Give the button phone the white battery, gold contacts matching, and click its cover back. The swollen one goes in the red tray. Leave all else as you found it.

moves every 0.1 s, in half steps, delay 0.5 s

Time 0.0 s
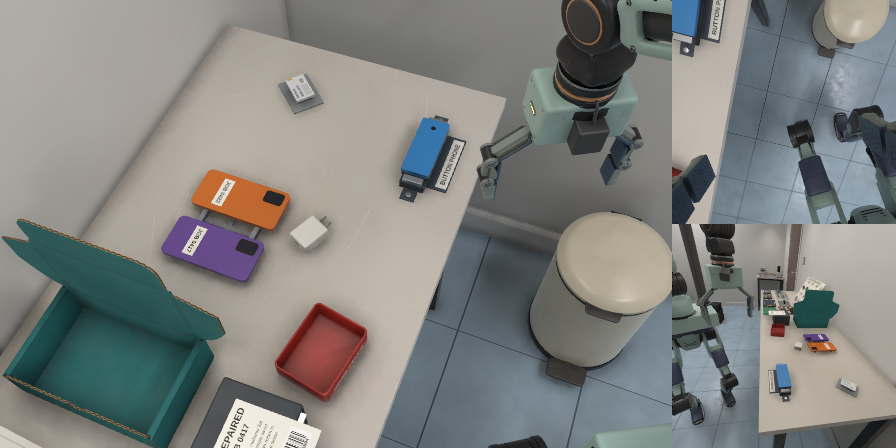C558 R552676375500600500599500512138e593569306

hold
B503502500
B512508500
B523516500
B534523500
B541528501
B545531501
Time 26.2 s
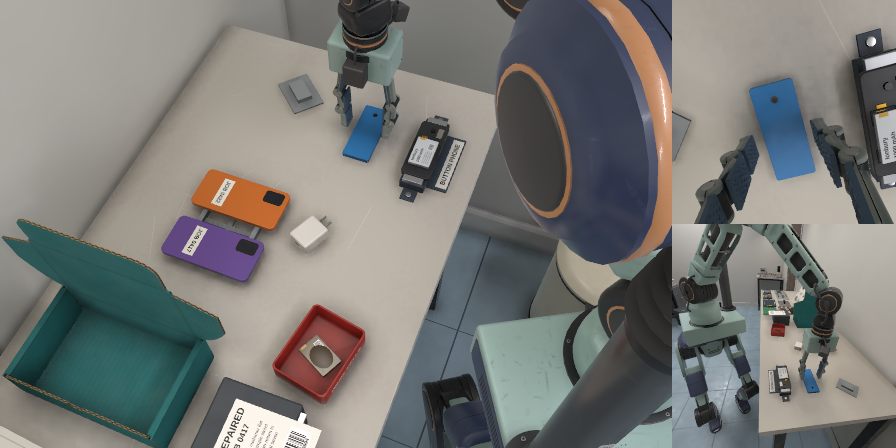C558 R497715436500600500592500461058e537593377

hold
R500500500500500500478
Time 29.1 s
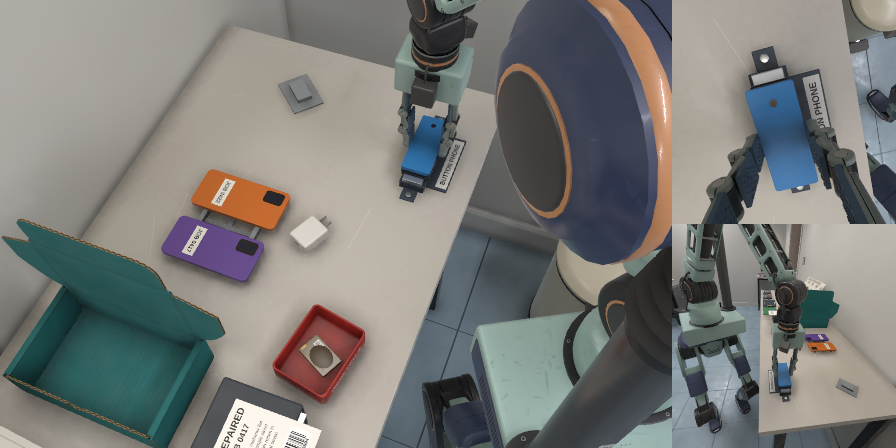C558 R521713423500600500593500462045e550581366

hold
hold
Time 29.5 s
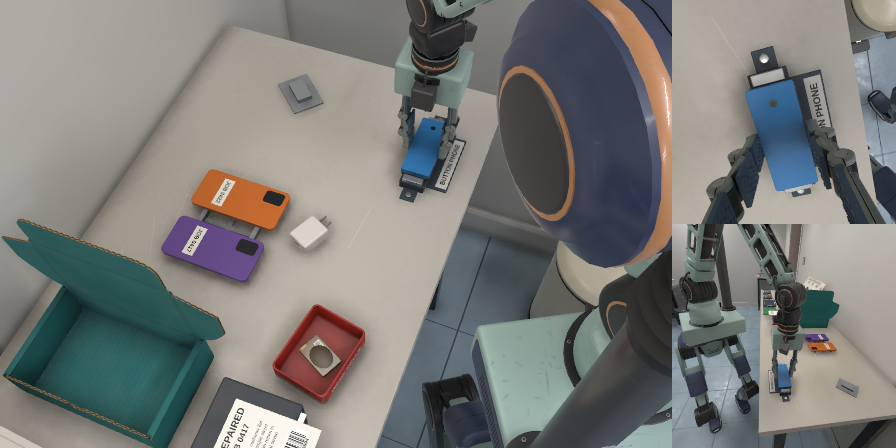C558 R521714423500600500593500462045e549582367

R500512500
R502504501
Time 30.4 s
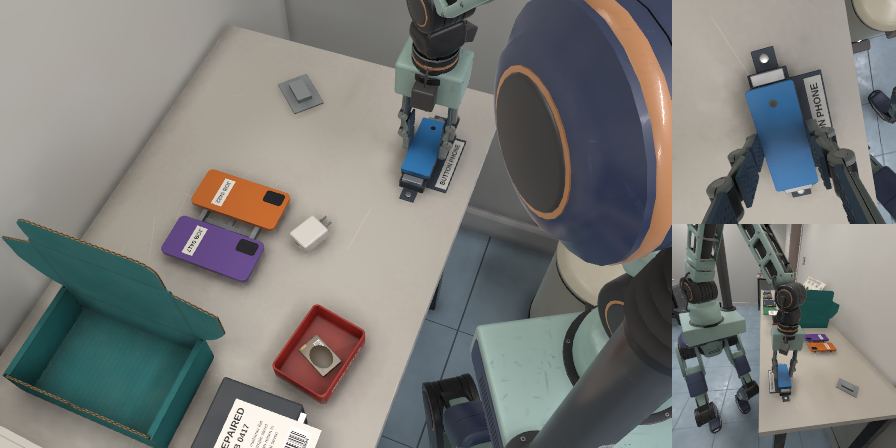C558 R521714423500600500593500462045e549581367

R500480500
R498462499
R500442500
R500432500
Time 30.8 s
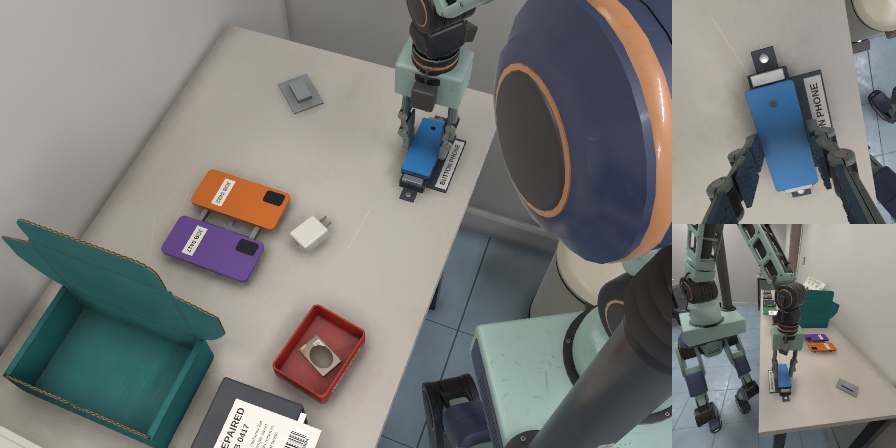C558 R521714423500600500593500462045e549581367

R501438498
R501452498
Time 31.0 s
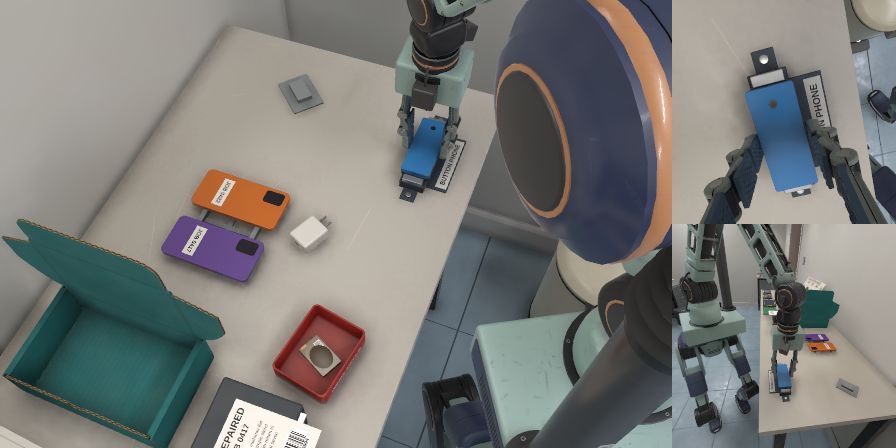C558 R521714423500600500593500462053e549581367

R500474500
hold
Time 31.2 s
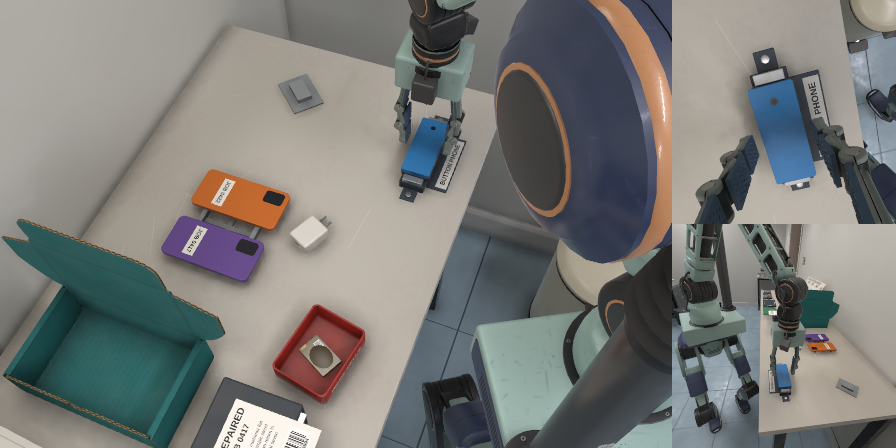C558 R521709423500600500593500462058e550580365

hold
hold
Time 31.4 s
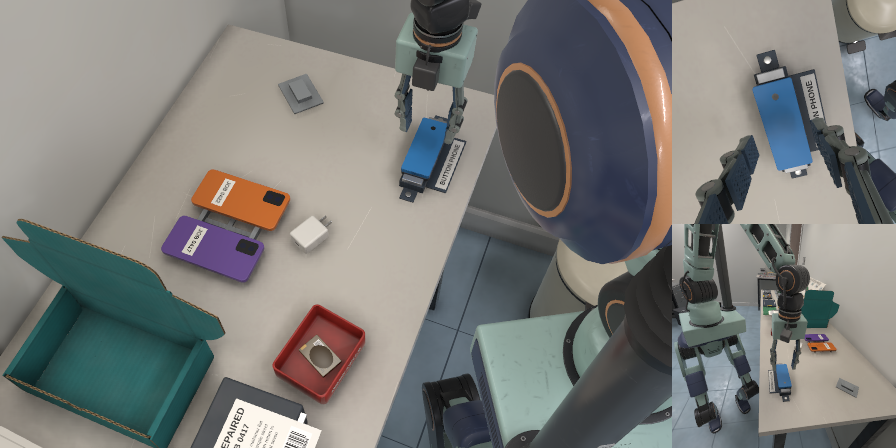C558 R521702423500600500593500462058e553577361

hold
hold
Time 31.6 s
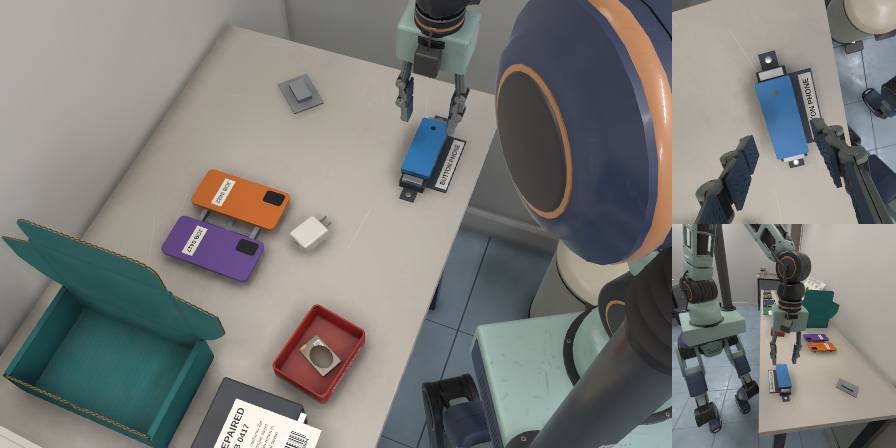C558 R521696423500600500593500462058e554576358

hold
hold
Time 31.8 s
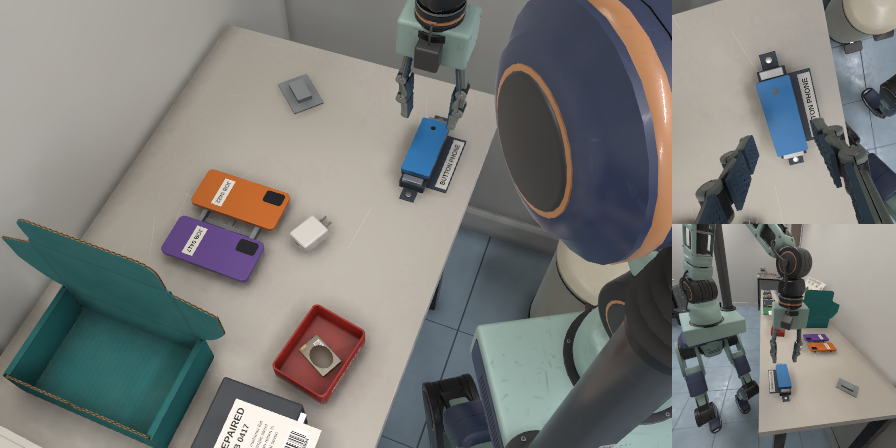C558 R521695423500600500593500462058e554576358

hold
hold
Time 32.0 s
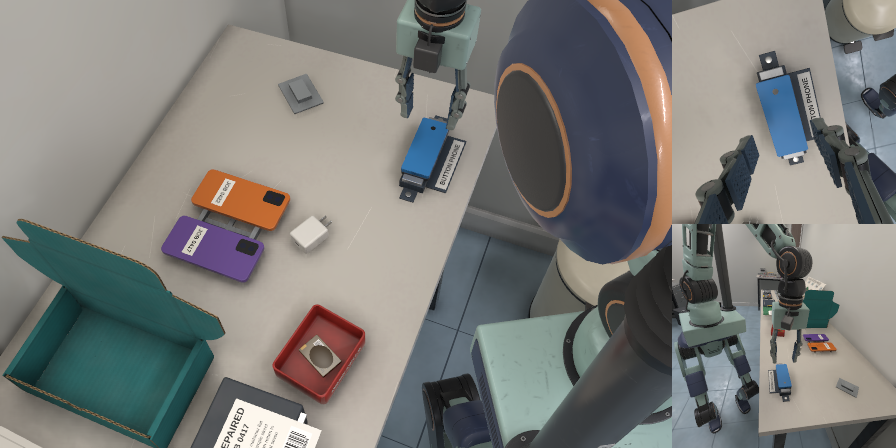C558 R521695423500600500593500462058e554576358

hold
hold
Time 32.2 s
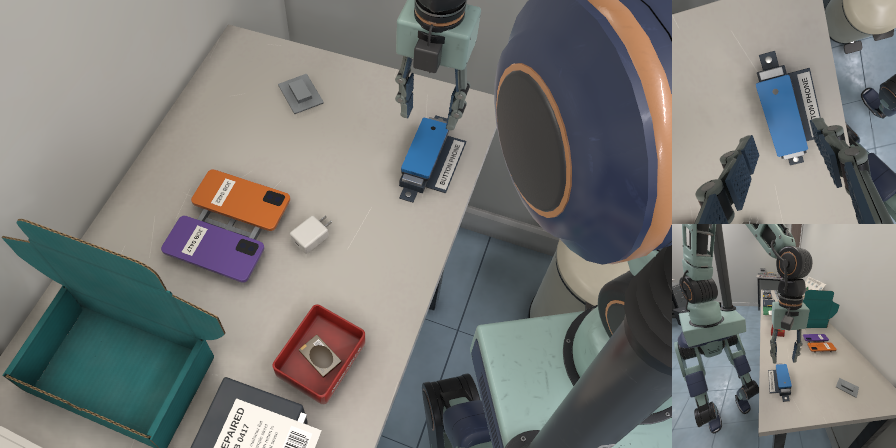C558 R521695423500600500593500462058e554576358

hold
hold
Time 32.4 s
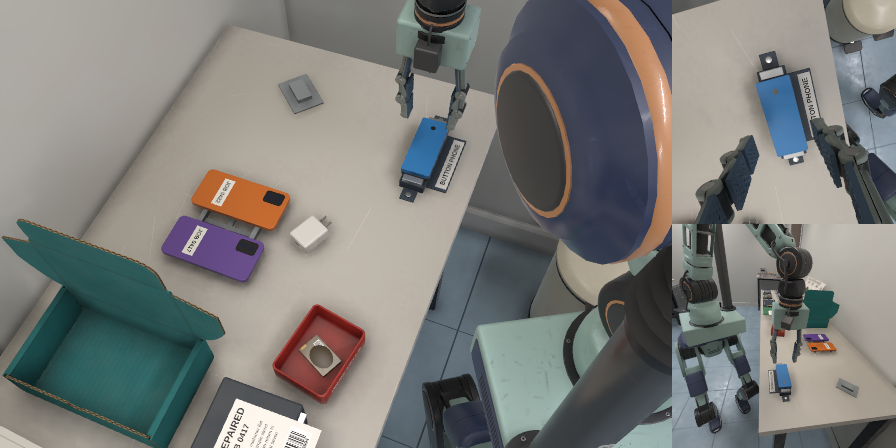C558 R521695423500600500593500462058e554576358

hold
hold
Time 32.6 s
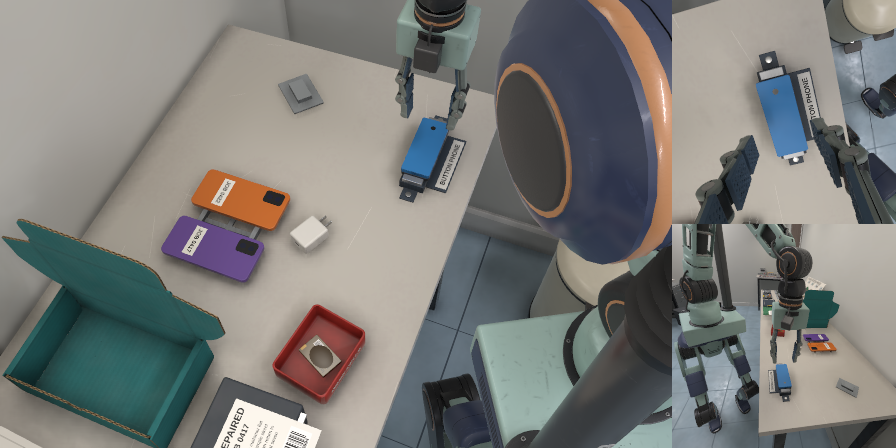C558 R521695423500600500593500462058e554576358

done
